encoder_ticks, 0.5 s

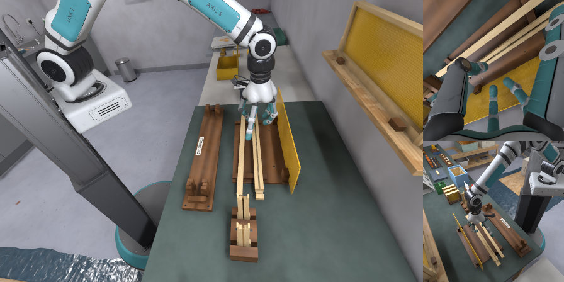R joints 50 43 86 0 51 0, 452 -467 1016, 0 0 -100, 65 -76 0, 42, tips 0 -29 146, 112 -37 129, 17 23 147, -17 24 147, -112 -37 129. Torso joints 797. Base. Camera 4 -782 1445, 42 58 -69, 72 -68 -13
2617,2540,3027,2049,2623,2044,42,0,-29,146,112,-37,129,17,23,147,-17,24,147,-112,-37,129,797,0,0,2048

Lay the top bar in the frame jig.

2617,2534,3027,2049,2630,2045,42,0,-30,147,113,-37,130,17,24,146,-17,24,147,-113,-37,130,742,0,0,2048
